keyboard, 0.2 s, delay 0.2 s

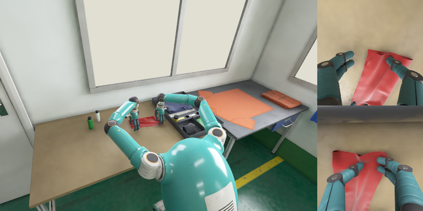R 77 910 1129, -1 100 -1, 52 0 -85, 30, tips 0 -24 145, 12 23 147, -12 23 147. L -127 902 1039, 0 100 -2, -52 2 85, 76, tips 0 48 146, 12 -45 146, -12 -46 147. Base. Camera 1727, 5 55 83, 100 -8 0

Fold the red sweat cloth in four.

R> z4 L> a1 w4 e1 x11 thumb 0 -7 0 index 0 2 0 middle 0 2 0
